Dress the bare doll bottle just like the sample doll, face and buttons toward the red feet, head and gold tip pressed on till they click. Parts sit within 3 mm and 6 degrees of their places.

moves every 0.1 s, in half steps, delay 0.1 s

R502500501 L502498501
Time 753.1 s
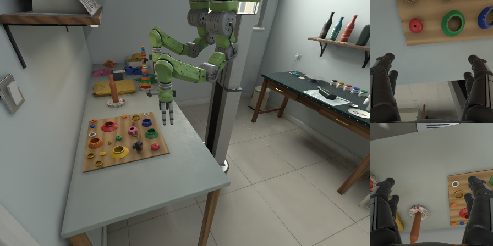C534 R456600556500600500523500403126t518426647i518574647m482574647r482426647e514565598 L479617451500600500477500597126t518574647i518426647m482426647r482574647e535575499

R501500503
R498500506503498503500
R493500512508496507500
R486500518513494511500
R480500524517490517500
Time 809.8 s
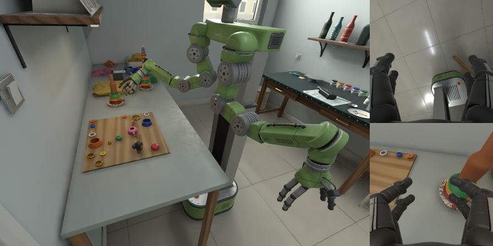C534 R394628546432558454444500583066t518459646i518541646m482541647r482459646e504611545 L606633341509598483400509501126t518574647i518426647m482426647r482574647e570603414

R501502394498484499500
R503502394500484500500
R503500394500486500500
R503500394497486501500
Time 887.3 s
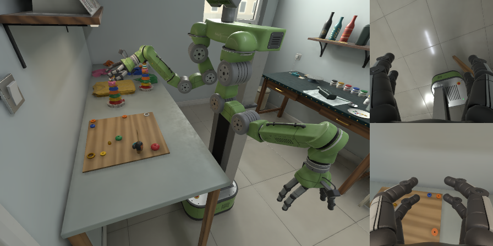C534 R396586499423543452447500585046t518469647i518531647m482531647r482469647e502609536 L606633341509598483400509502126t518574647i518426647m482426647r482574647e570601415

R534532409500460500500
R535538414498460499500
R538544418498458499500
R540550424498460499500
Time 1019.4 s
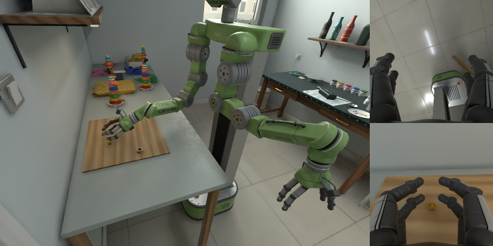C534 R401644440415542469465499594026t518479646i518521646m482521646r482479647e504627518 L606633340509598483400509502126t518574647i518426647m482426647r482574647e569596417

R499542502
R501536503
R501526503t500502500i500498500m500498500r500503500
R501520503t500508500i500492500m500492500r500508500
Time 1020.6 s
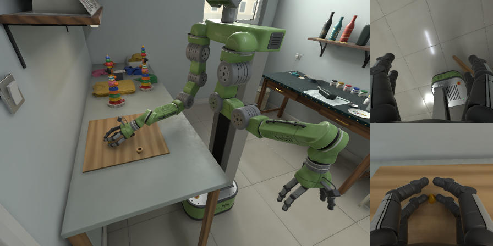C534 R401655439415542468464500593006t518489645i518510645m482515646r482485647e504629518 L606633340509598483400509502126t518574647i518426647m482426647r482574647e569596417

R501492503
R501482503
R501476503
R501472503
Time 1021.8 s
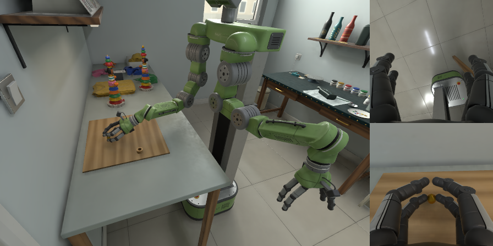C534 R400648440415542468465500594004t518490645i518509645m482515646r482485647e504627518 L606633340509598483400509502126t518574647i518426647m482426647r482574647e569596417

R477450563500506500500
R473438574499508502500
R472436580500508500500
R471434582500508500500
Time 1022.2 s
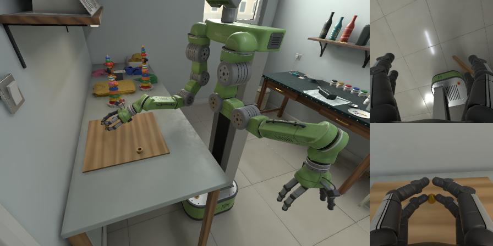C534 R395636455414542472469500595004t518490645i518509645m482515646r482485647e505626522 L606633341509598483400509502126t518574647i518426647m482426647r482574647e569596417

R469432581500508500500
R469434581500508500500
R471434582500508500500
R473434583499508502500
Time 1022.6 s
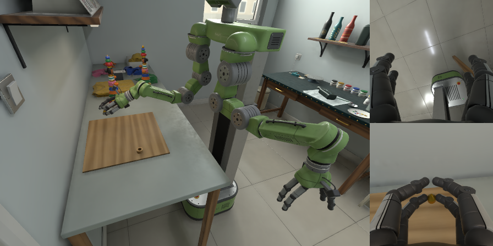C534 R388622472413542476474501597004t518490645i518509645m482515646r482485647e504624526 L606633341509598483400509502126t518574647i518426647m482426647r482574647e569596417

R476434585501508503500
R479434584502506501500
R482434586500504500500
R486434588500504500500
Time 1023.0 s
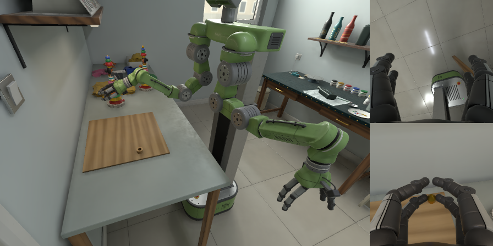C534 R383608489411542480478500598004t518490645i518509645m482515646r482485647e501620528 L606633341509598483400509502126t518574647i518426647m482426647r482574647e569596416

R489436590
R492436589
R497436589
R501436590
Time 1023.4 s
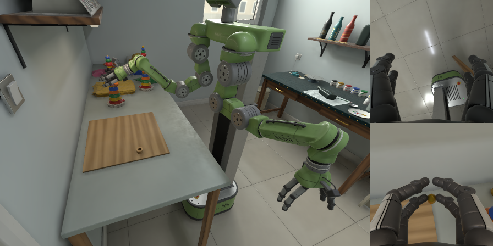C534 R381595508411542481479500598004t518490645i518509645m482515646r482485647e497616532 L606633341509598483400509502126t518574647i518426647m482426647r482574647e569596416

R503438591500498500500
R506438592
R509438592498498499500
R509440592499496497500
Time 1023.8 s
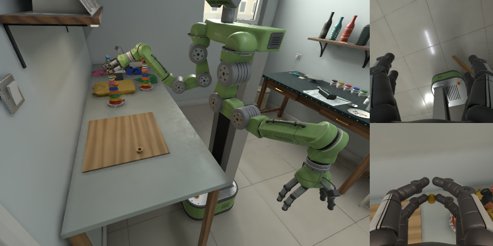C534 R382582527411541480478500598004t518490645i518509645m482515646r482485647e493610537 L606633341509598483400509502126t518574647i518426647m482426647r482574647e569596416

R508440593
R504442593
R499444593500502500500
R492450589500506500500
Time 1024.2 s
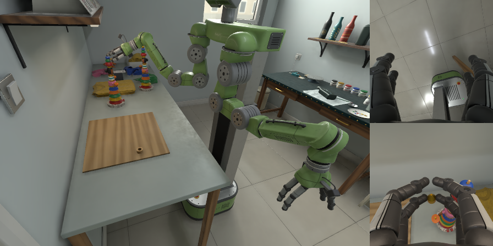C534 R383571543412542478476501597004t518490645i518509645m482515646r482485647e488602545 L606633341508598483400509502126t518574647i518426647m482426647r482574647e569596416

R487458582502508501500
R486470563502508501500
R490482543500508500500
R496492520
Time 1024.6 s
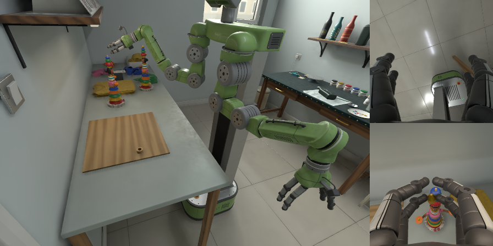C534 R380562561411543482480500598004t518490645i518509645m482515646r482485647e482594553 L606633341509598483400509502126t518574647i518426647m482426647r482574647e569596416

R499496506
hold
hold
hold
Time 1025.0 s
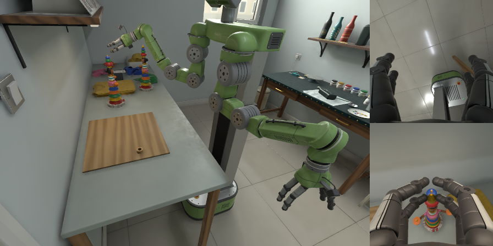C534 R380561563411543484482500598004t518490645i518509645m482515646r482485647e482593554 L606633341509598483400509502126t518574647i518426647m482426647r482574647e569596416

hold
R491502500
R479504497
R468504496
R466504495
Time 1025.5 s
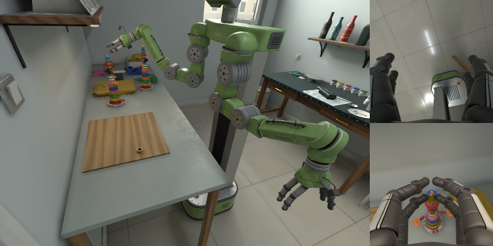C534 R377562562411543484482500598004t518490645i518509645m482515646r482485647e480592554 L606633341509598483400509502126t518574647i518426647m482426647r482574647e569596416

R472508496
R483510498
R493510501
R499510502
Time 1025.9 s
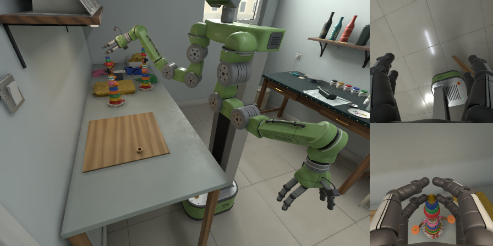C534 R371563561411543483482500598004t518490645i518509645m482515646r482485647e477592553 L606633341509598483400509502126t518574647i518426647m482426647r482574647e569596416

R502510501
R502508501
hold
hold
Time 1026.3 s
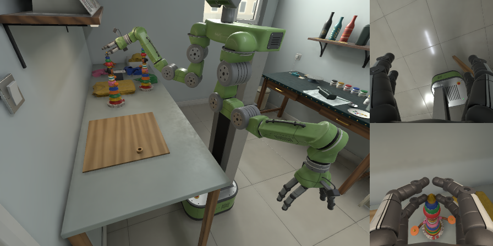C534 R371565561411542484482500598004t518490645i518509645m482515646r482485647e478593553 L606633341509598483400509502126t518574647i518426647m482426647r482574647e569596416

hold
Rr500506498
Rt500499501i500502501m500496500r500504499
Rt500496501i500505501m500499500r500500499
R502498501t500495501i500506501m500501500r500499500
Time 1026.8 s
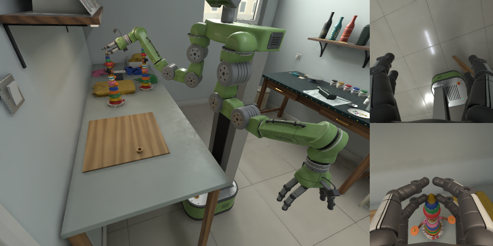C534 R371565561411543484482500598004t518489645i518510645m482515647r482485647e478593553 L606633341509598483400509502126t518574647i518426647m482426647r482574647e569596416

Rt500495501i500506501m500502500r500498500
hold
Rt500498500m500501499
hold
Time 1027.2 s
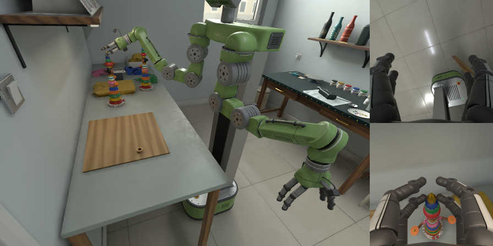C534 R371565561411543484482500598016t518484647i518516647m482517647r482483647e478593553 L606633341509598483400509502126t518574647i518426647m482426647r482574647e569596416

Rt500498500i500502500m500502500r500498500
hold
Rt500496500i500504500m500504501r500496500
Rm500503500
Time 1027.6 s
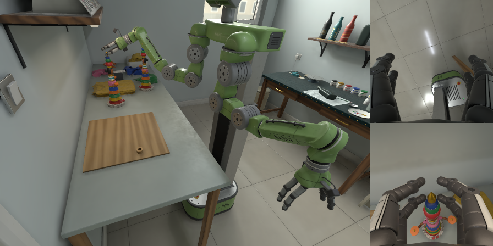C534 R371565561411543484482500598020t518482647i518518647m482518647r482482647e478593553 L606633341509598483400509502126t518574647i518426647m482426647r482574647e569596416

hold
hold
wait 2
R504484502
R503468504
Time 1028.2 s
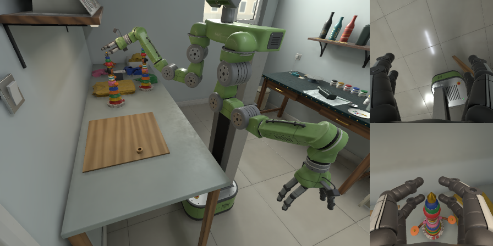C534 R371565561411543484482500598026t518479647i518521647m482521647r482479647e478593553 L606633341509598483400509502126t518574647i518426647m482426647r482574647e569596416

R499466511
R494472519
R493486526
R494496524
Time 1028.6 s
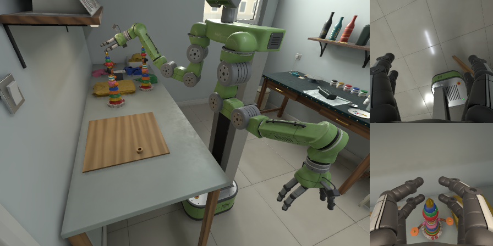C534 R370559563411543484482500598026t518479647i518521647m482521647r482479647e475589555 L606633341509598483400509502126t518574647i518426647m482426647r482574647e569596416

R497500514
R502500505
hold
hold
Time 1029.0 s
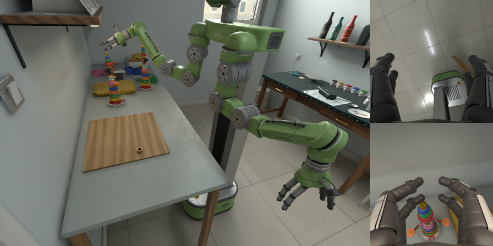C534 R369559566411543483482500598026t518479647i518521647m482521647r482479647e474588556 L606633341509598483400509502126t518574647i518426647m482426647r482574647e569596416

hold
hold
R503502504
R503504504
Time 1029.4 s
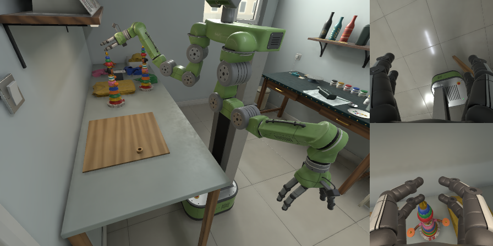C534 R369559566411543484482500598026t518479647i518521647m482521647r482479647e474588556 L606633341509598483400509502126t518574647i518426647m482426647r482574647e569596416

R502506501
R502504501
R506502501
R508500502
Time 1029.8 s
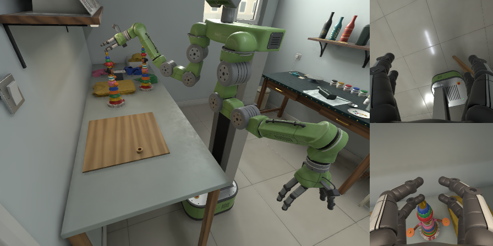C534 R369560566411543484482500598026t518479647i518521647m482521647r482479647e475588556 L606633341509598483400509502126t518574647i518426647m482426647r482574647e569596416

R505502503
R504504502
R502504501
hold
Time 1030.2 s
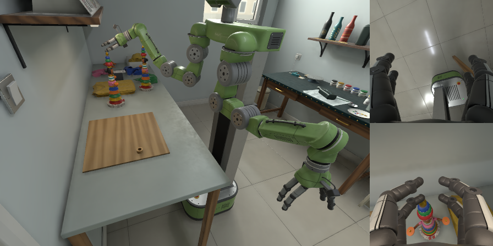C534 R370561566411542484482500598026t518479647i518521647m482521647r482479647e475589556 L606633341509598483400509502126t518574647i518426647m482426647r482574647e569596416

hold
R499504502
R499506502r500500499
R501508503
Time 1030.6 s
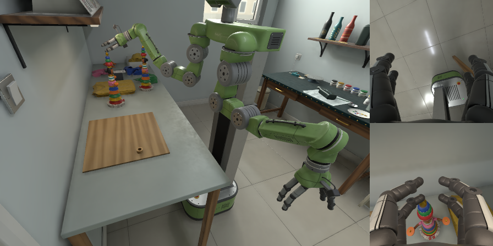C534 R370561566411542484482500598026t518479647i518521647m482521647r482479647e475589556 L606633341509598483400509502126t518574647i518426647m482426647r482574647e569596416

R501510503
Rr500499501
hold
Rr500498502
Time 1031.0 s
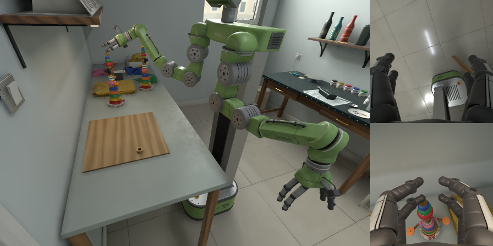C534 R370561566411542483482500598026t518479647i518521647m482521647r482480646e476590556 L606633341508598483400509502126t518574647i518426647m482426647r482574647e569596416

hold
Rr500497501
hold
hold
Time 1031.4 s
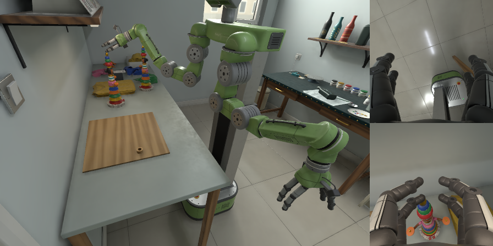C534 R370561566411542483482501598026t518479647i518521647m482521647r482480646e476590556 L606633341509598483400509502126t518574647i518426647m482426647r482574647e569596416

hold
Rr500498501
hold
R496504500
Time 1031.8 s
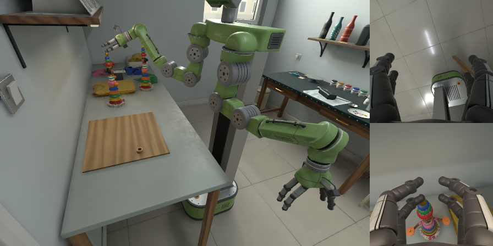C534 R370561566411542483482501598026t518479647i518521647m482521647r482479646e476590556 L606633341509598483400509502126t518574647i518426647m482426647r482574647e569596416

R494502499r500498501
hold
hold
hold
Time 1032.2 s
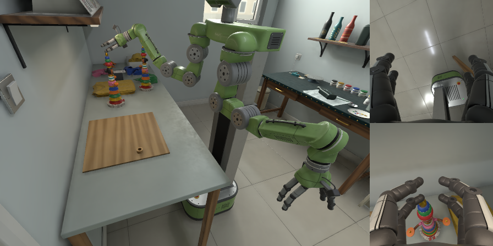C534 R369561566411542483482501598026t518479647i518521647m482521647r482478647e475589556 L606633341509598483400509502126t518574647i518426647m482426647r482574647e569596416

R499506502
R499510502
R499512502r500499501
R499514502
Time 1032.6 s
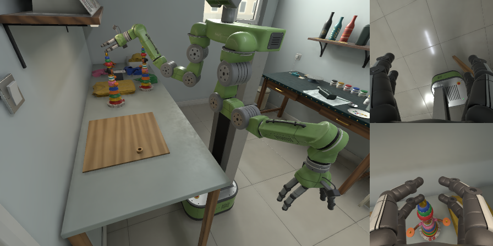C534 R369561566411542483482500598026t518479647i518521647m482521647r482478647e475590556 L606633341509598483400509502126t518574647i518426647m482426647r482574647e569596416

R496518503
R496520503r500499500
hold
R496510503
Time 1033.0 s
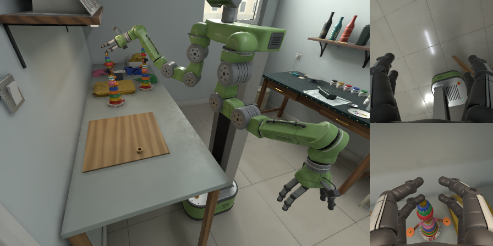C534 R369563566411542483482501598026t518479647i518521647m482521647r482480647e476590556 L606633341508598483400509502126t518574647i518426647m482426647r482574647e569596416

R498504504
R500500504
R501500503
R501500503r500499501
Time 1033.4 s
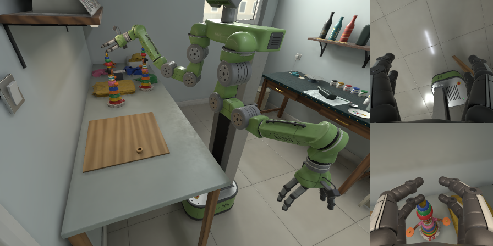C534 R369563566411542484482501598026t518479647i518521647m482521647r482478647e476590556 L606633341509598483400509502126t518574647i518426647m482426647r482574647e569596416

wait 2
R502500501
R504500502r500501500
hold
R504500502
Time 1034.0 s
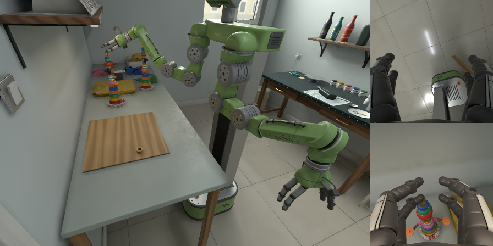C534 R369563566411543484482500598026t518479647i518521647m482521647r482478647e476590556 L606633341509598483400509502126t518574647i518426647m482426647r482574647e569596416

R504500502
hold
R503492504
R502486501
R504482493
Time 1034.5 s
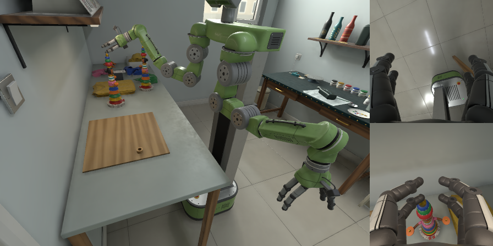C534 R370562566411543484482500598026t518479647i518521647m482521647r482479647e476590556 L606633341509598483400509502126t518574647i518426647m482426647r482574647e569596416

R505482482
R506486476
R507490474
R505494482
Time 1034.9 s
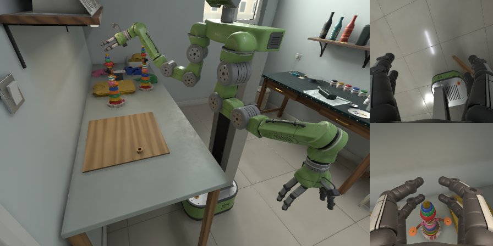C534 R370559564411543484482500598026t518479647i518521647m482521647r482479647e475588555 L606633341509598483400509502126t518574647i518426647m482426647r482574647e569596416

hold
hold
Re485518506
hold
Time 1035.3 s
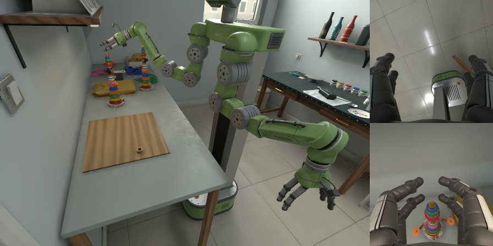C534 R371558561411543484482500598026t518479647i518521647m482521647r482479647e476588554 L606633341509598483400509502126t518574647i518426647m482426647r482574647e569596416

hold
R517496502t500497500i500503500m500503500r500497500
R535492508t500492500i500509500m500508500r500492500
R555490512t500487500i500514500m500514500r500487500
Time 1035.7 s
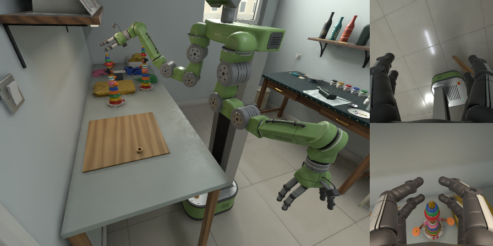C534 R371558561411543484482500598027t518478647i518521647m482521647r482479647e475590554 L606633341509598483400509502126t518574647i518426647m482426647r482574647e569596416

R570488513t500486500i500515500m500515500r500485500
R579486514
R580486516
R580488516m500502500
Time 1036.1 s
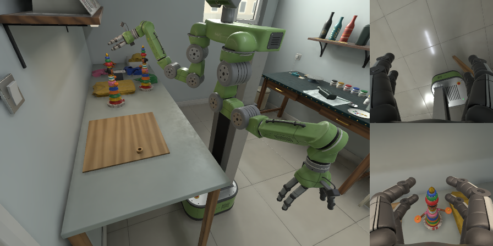C534 R385556563411542484482500598056t518464647i518536647m482536647r482464647e483591555 L606633341509598483400509501126t518574647i518426647m482426647r482574647e569596416

R575488516
R560490512
R541494509
R520498504
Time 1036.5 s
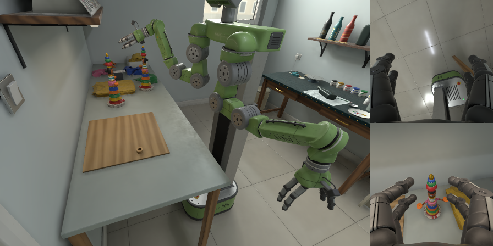C534 R400554566411542484482500598060t518462647i518538647m482538647r482462647e491592555 L606633341509598483400509502126t518574647i518426647m482426647r482574647e569596417

hold
hold
hold
hold
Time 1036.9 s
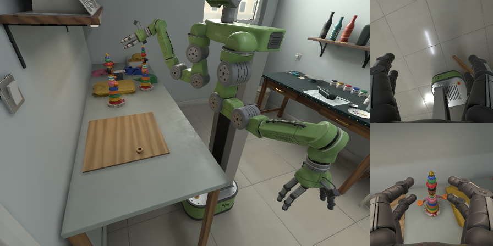C534 R403554567411542484482500598060t518462647i518538647m482538647r482462647e492593556 L606633341509598483400509502126t518574647i518426647m482426647r482574647e569596416

hold
hold
hold
hold
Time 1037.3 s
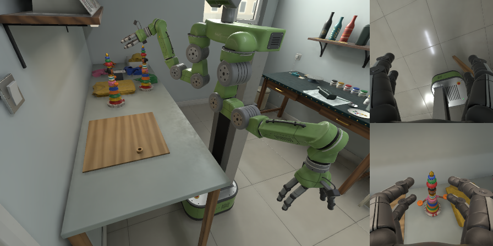C534 R403553567411543484482500598060t518462647i518538647m482538647r482462647e492593556 L606633341509598483400509502126t518574647i518426647m482426647r482574647e569596416

hold
hold
hold
hold
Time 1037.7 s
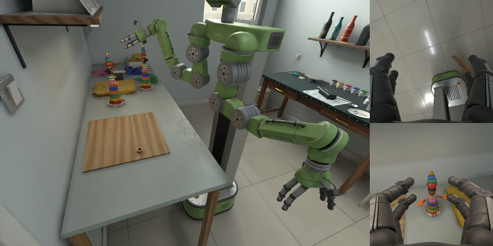C534 R403553567411543484482500598060t518462647i518538647m482538647r482462647e492593556 L606633341509598483400509502126t518574647i518426647m482426647r482574647e569596416

done
